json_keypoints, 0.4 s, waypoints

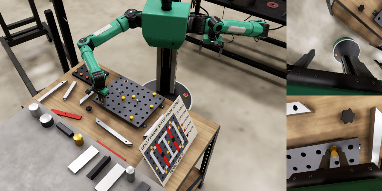R 670 -319 61, 1 -1 -100, -40 -91 0, 23. L 382 334 331, 0 0 -100, 0 -100 0, 110. Base. Camera 1780 252 1411, -66 -17 -74, -22 97 -3
{"right": {"points": [668.4, -318.6, 180.9, 678.9, -299.7, 60.9, 661.5, -339.0, 60.9]}, "left": {"points": [381.9, 334.2, 451.2, 382.4, 268.9, 331.4, 382.4, 398.9, 331.0]}, "base": [0.0, 0.0, 0.000]}

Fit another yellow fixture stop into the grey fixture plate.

{"right": {"points": [667.9, -318.6, 176.6, 673.1, -309.9, 56.6, 665.0, -328.2, 56.6]}, "left": {"points": [381.7, 334.3, 451.4, 382.2, 268.8, 331.6, 382.2, 398.8, 331.1]}, "base": [0.0, -0.1, 0.000]}
